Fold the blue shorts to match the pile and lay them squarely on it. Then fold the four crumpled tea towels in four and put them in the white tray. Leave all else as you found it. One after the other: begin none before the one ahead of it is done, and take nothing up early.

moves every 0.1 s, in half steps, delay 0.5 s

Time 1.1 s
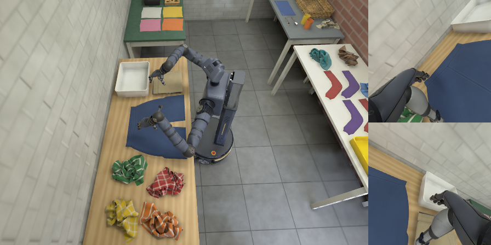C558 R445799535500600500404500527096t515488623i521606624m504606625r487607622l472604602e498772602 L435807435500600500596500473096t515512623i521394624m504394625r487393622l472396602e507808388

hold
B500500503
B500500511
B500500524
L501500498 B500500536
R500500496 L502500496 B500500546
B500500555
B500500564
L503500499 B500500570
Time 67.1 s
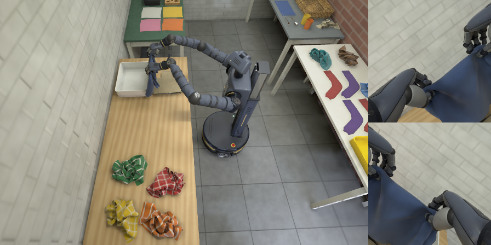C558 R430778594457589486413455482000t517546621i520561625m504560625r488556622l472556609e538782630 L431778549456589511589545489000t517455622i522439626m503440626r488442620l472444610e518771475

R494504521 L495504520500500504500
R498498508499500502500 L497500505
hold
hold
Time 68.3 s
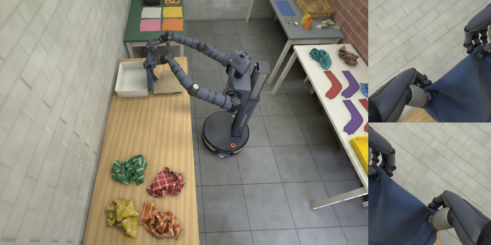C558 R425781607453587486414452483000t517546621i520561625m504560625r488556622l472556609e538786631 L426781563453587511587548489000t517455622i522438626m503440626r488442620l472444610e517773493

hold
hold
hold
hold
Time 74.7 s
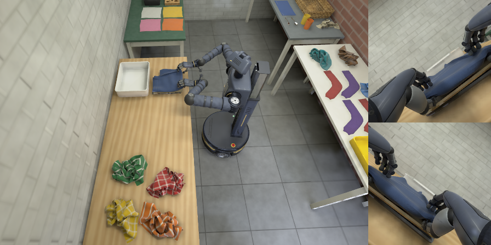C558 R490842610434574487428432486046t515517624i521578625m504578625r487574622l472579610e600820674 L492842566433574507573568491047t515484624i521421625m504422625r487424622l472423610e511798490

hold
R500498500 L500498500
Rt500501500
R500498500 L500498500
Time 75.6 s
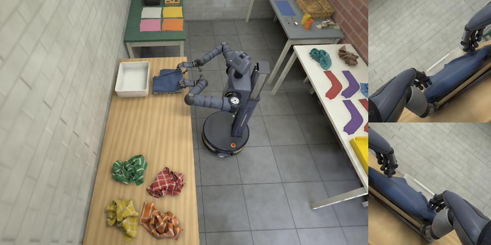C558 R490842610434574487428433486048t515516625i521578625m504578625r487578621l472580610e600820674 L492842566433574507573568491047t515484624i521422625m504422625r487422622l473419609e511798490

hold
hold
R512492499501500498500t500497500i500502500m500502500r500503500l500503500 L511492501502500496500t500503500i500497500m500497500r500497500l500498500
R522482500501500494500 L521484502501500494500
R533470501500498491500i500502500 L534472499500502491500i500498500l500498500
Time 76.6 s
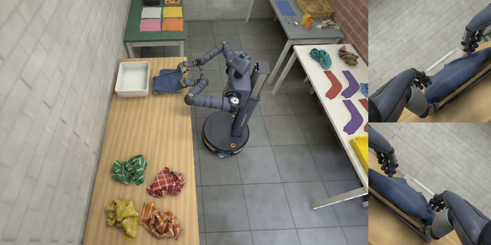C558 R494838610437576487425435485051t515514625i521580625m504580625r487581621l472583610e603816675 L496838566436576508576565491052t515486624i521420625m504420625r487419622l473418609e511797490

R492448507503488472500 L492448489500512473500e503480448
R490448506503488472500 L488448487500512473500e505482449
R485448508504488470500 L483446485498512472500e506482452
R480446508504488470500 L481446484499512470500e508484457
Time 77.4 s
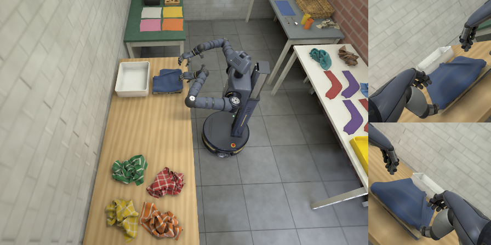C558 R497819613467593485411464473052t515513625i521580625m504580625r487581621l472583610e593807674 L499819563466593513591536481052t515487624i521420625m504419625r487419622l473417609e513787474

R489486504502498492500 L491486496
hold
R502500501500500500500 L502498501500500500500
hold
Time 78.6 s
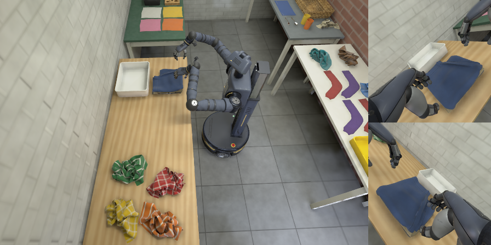C558 R491805615492599486408487463052t515513625i521580625m504580625r487581621l472583610e573802668 L493805558491599514595513472052t515487624i521420625m504419625r487419622l473417609e515784466

R501498498 B503500551
B504500557
L501500498 B505500561
R499500497 L499500497 B505500566
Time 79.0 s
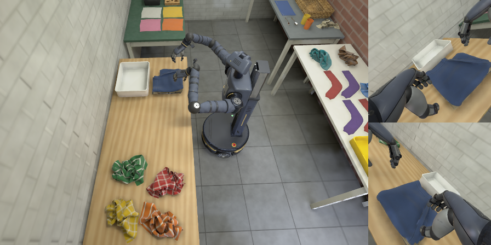C558 R482805603493599485412487454052t515513625i521580625m504580625r487581621l472583610e560802663 L491805546490599513597513481052t515487624i521420625m504419625r487419622l473417609e521784457

B505500571
B505500575
B505500578
L503500499500498500500 B505501581
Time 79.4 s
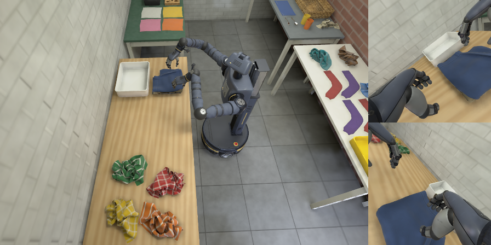C558 R473805583495599484419487442052t515513625i521580625m504580625r487581621l472583610e538802652 L489805528488599511599513495052t515487624i521420625m504419625r487419622l473417609e533784442

B506501583
B506501585
R501500498 B506501585
B506501586
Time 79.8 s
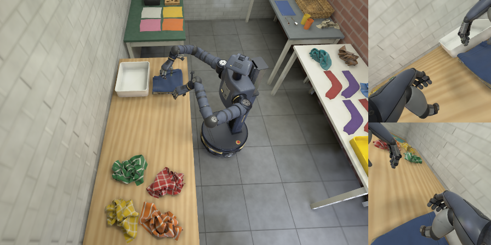C558 R464805550499599484434487426052t515513625i521580625m504580625r487581621l472583610e513802632 L491805500486599508598513516052t515487624i521420625m504419625r487419622l473417609e554784425

B506501585
B506501585
B506501583
B505501580
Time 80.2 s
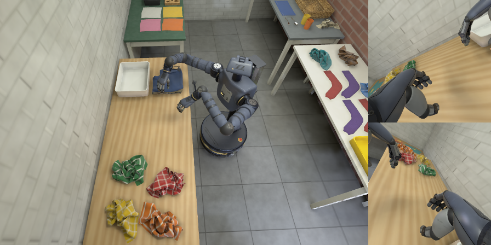C558 R463805507504599484457487411052t515513625i521580625m504580625r487581621l472583610e489802602 L504805466484599504589513543052t515487624i521420625m504419625r487419622l473417609e581784413

B505501577
B505501574
B505501571
B505501566
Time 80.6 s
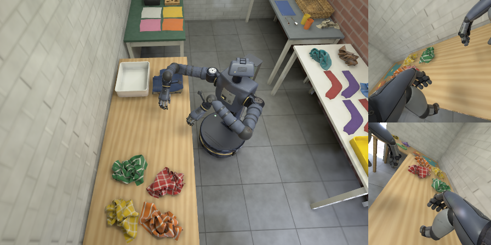C558 R473805468507599486481487403052t515513625i521580625m504580625r487581621l472583610e474802567 L522805439484599500575513564052t515487624i521420625m504419625r487419622l473417609e610784407

B504501561
R499498502 B503500555
L499498502 B503500550
B503500544
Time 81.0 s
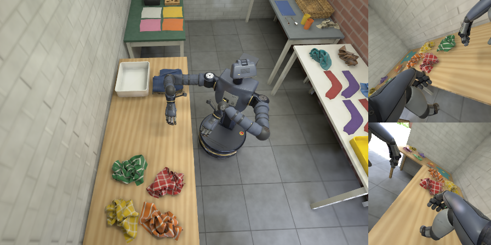C558 R487805441510599487500487401052t515513625i521580625m504580625r487581621l472583610e468802534 L541805422484599497561513578052t515487624i521420625m504419625r487419622l473417609e637784409

R499500502 L498500499 B503500538
B502500531
L499500502 B501500524
L498500504500502500500 B501500517
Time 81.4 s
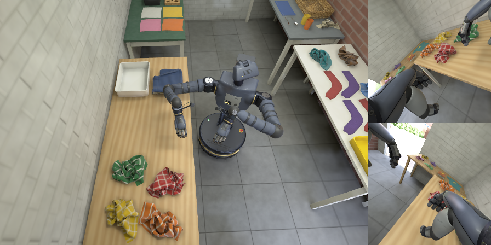C558 R504805419512599489518487402052t515513625i521580625m504580625r487581621l472583610e469802509 L561805410485599494546513588052t515487624i521420625m504419625r487419622l473417609e656784414

R496500503 B501500510
L498500499 B502500504
B510500500
B524500499
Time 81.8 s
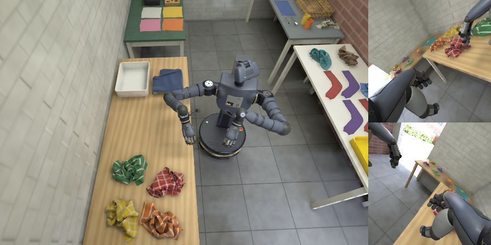C558 R516805407513599491529487405052t515513625i521580625m504580625r487581621l472583610e471802495 L574805404486599492536513592052t515487624i521420625m504419625r487419622l473417609e667784418

B538500499
B549500499
B556500498
B561500499
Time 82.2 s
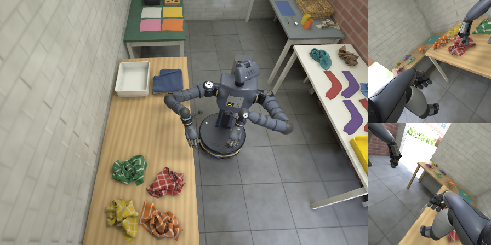C558 R518805405514599491531487406052t515513625i521580625m504580625r487581621l472583610e471802491 L576805403486599492535513593052t515487624i521420625m504419625r487419622l473417609e668784417

B562500499
B559500500
B552500500
B542500500
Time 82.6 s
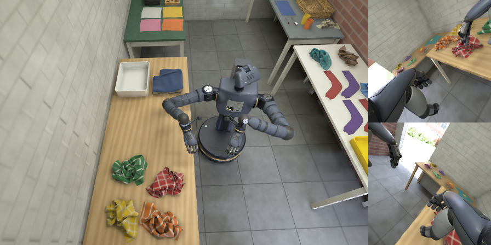C558 R515805388514599491531487406052t515513625i521580625m504580625r487581621l472583610e467802472 L573805386486599492535513593052t515487624i521420625m504419625r487419622l473417609e665784398

B529500500
B515500500
B505500498
B501500491
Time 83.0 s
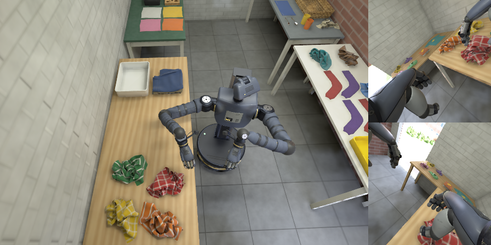C558 R509806360514599491531487406052t515513625i521580625m504580625r487581621l472583610e462802447 L566806358486599492535512593052t515487624i521420625m504419625r487419622l473417609e659784374

B501500481
B503500470
L496500500 B505500460
R497500501 B506500451
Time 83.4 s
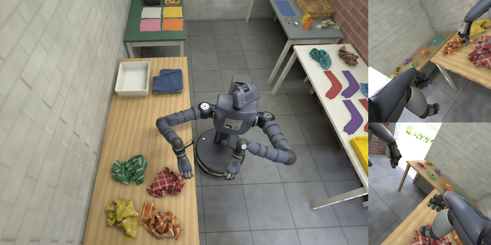C558 R507806352514599491530488406052t515513625i521580625m504580625r487581621l472583610e460802440 L564806350486599492535512593052t515487624i521420625m504419625r487419622l473417609e657784366

B506500442
R498498504 L499500502 B507500435
B508499429
R499500502 B508499424
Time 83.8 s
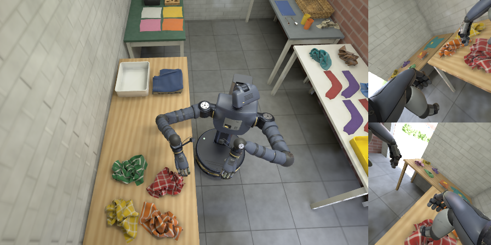C558 R497805359513599490522487403052t515513625i521580625m504580625r487581621l472583610e458802450 L554805353485599493543513589052t515487624i521420625m504419625r487419622l473417609e648784360

B509499421
B509499419
B509499418
B509499419
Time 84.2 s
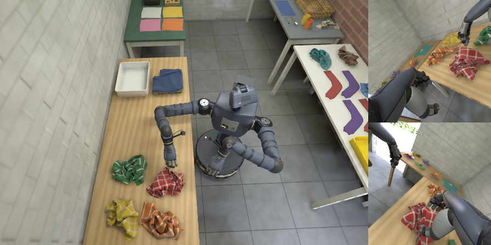C558 R476805377511599488504487401052t515513625i521580625m504580625r487581621l472583610e455802474 L531805360484599496559513580052t515487624i521420625m504419625r487419622l473417609e624784349

B509499421
B509499425
B508499430
B507499436
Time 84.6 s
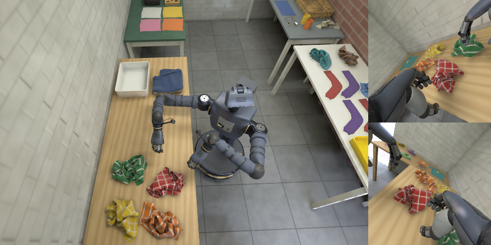C558 R457805402508599486483487402052t515513625i521580625m504580625r487581621l472583610e457802504 L507805373484599500574513566052t515487624i521420625m504419625r487419622l473417609e592784343

B506500443
B506500451
R501500498 B505500460
R500500496 B503500469
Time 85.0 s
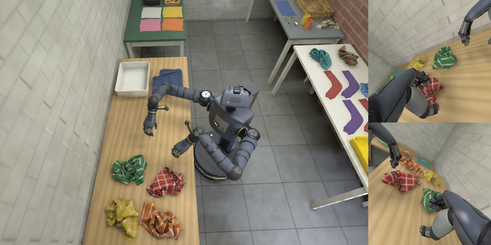C558 R443805432504599484461487409052t515513625i521580625m504580625r487581621l472583610e466802531 L485805393484599503587513547052t515487624i521420625m504419625r487419622l473417609e562784344

L501500498 B502500480
L504498497 B501500490
R502498496
hold
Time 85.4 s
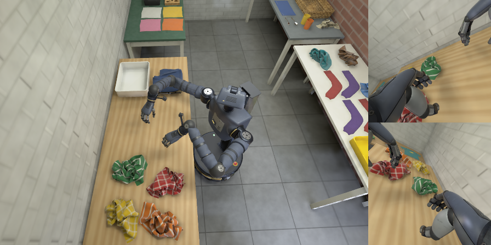C558 R437805457501599484446487417052t515513625i521580625m504580625r487581621l472583610e476802548 L472805411485599506594513531052t515487624i521420625m504419625r487419622l473417609e542784348

hold
L500500500
hold
R500500500
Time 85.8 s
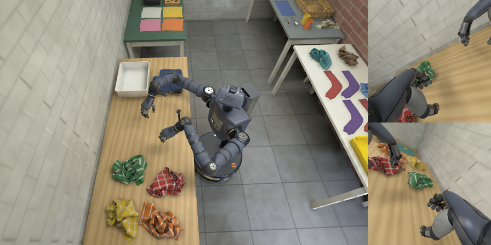C558 R436805462501599484442487419052t515513625i521580625m504580625r487581621l472583610e478802551 L469805415485599507595513527052t515487624i521420625m504419625r487419622l473417609e537784349

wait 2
R502498505501502503500 L492500485t500501500i500498500m500499500r500498500l500498500
R506496510501504503500 L482500469t500506500i500494500m500494500r500494500l500494500
R512494517502506505500 L471500450498498499500i500494500l500494500
R513494524502508505500 L464502437496498500500
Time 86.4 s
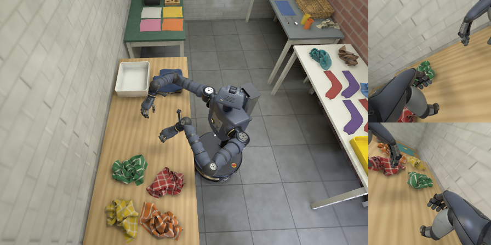C558 R436805462501599484443487419052t515513625i521580625m504580625r487581621l472583610e478802551 L470805415485599507595513527052t515487624i521420625m504419625r487419622l473417609e537784349

R513492529504510506500 L462504432
R513492529503510508500 L461504429497498501500
R513492531503510508500 L461506431496498500500
R514492534504510506500 L461508431
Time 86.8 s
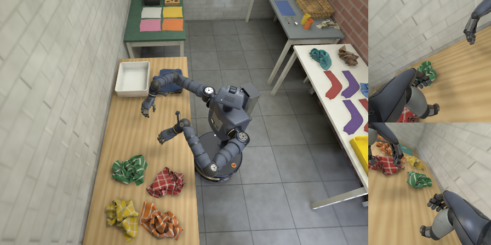C558 R438804464497599485440486421052t515513625i521580625m504580625r487581621l472583610e480802553 L465805407485599506595512528062t515492624i521414625m504414625r487414622l472411609e539786347

R515492537504510506500 L460508433496498500500e509504491
R515492537503510508500 L458508432
R516490539503510508500 L460508433497498501500
R516490539503510508500 L460512433497496501500
